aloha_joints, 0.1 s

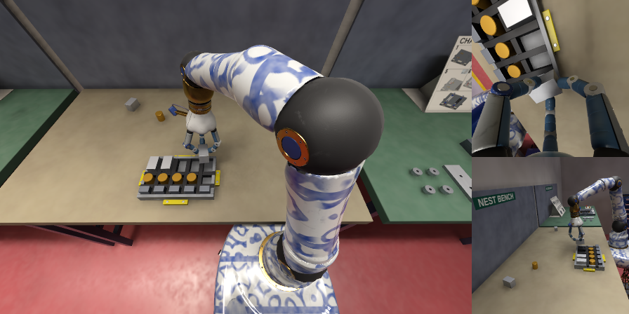R joints -39 11 -5 100 10 72 80, 372 262 958, -11 9 -99, 65 -75 -14, 31, tips 0 -25 146, 19 10 145, -21 12 146. Torso joints 402. Base. Head 0 55. Camera 12 151 1416, 57 0 -82, 0 -100 0
[-0.688, 0.192, -0.089, 1.737, 0.166, 1.258, 1.401, 0.22, 0.000, -0.025, 0.146, 0.019, 0.010, 0.145, -0.021, 0.012, 0.146, 0.402, 0.000, 0.000, 0.000, 0.001, 0.961]

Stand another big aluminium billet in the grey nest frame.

[-0.748, 0.251, -0.063, 1.684, 0.206, 1.218, 1.601, 0.12, 0.000, -0.016, 0.142, 0.013, 0.007, 0.143, -0.011, 0.003, 0.140, 0.402, 0.000, 0.000, 0.000, -0.002, 0.960]
